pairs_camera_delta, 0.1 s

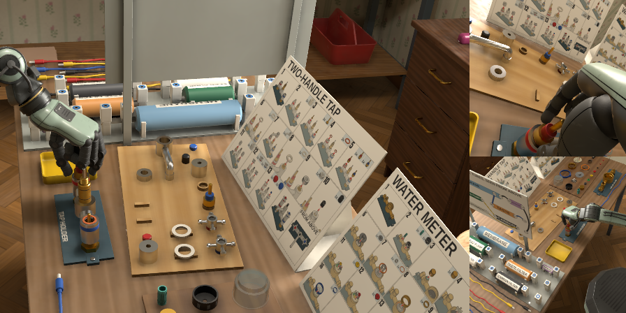R -322 24 1430, -3 84 54, 99 10 -9, 16, tips 11 31 147, 24 80 149, 8 54 78, -13 51 69. Base. Camera 929, 9 -83 -55

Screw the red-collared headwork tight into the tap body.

position x=+0 y=+0 z=+0 grip=+9 thumb thumb_x=+7 thumb_y=-5 thumb_z=+1 index index_x=-4 index_y=+7 index_z=+1 middle middle_x=+0 middle_y=+1 middle_z=+5 ring ring_x=+0 ring_y=-3 ring_z=+8 | base forward=+0 left=+0 turn_left=+0.0
